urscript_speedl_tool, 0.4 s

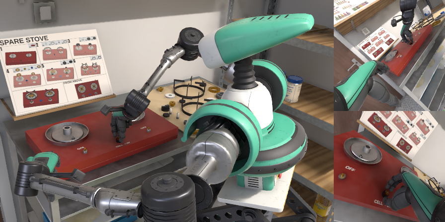R -141 643 1072, -5 100 4, -48 -6 88, 23, tips 15 28 125, 24 66 125, 6 66 125, -10 40 63, -22 39 57. L -284 608 762, -6 92 39, 13 39 -91, 90, tips 15 6 125, 21 -99 126, 4 -99 125, -12 -100 122, -28 -99 104. Base. Camera 729, 2 44 90, 100 -5 0

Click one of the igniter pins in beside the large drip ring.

speedl(in_tool([0.000, 0.003, -0.071, 0.00, 0.00, 0.00]), a=5) # right
rq_move(193) # right
set_thumb([0.000, 0.000, 0.000]) # right
set_index([0.000, 0.000, 0.000]) # right
set_middle([0.000, 0.000, 0.000]) # right
set_ring([0.000, -0.001, 0.003]) # right
set_little([-0.001, 0.000, 0.005]) # right
speedl(in_tool([0.000, 0.000, 0.000, 0.00, 0.00, 0.00]), a=5) # left
rq_move(16) # left
set_thumb([0.000, 0.000, 0.000]) # left
set_index([0.000, 0.000, 0.000]) # left
set_middle([0.000, 0.000, 0.000]) # left
set_ring([0.000, 0.000, 0.000]) # left
set_little([0.000, 0.000, 0.000]) # left
set_base([0.000, 0.000, 0.000])
